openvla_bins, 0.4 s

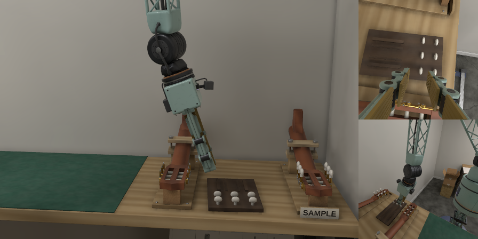R 81 116 1374, 34 93 16, -8 20 -98, 39. Camera 513, 1 -98 -20

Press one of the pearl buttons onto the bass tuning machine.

145 160 126 129 122 130 34
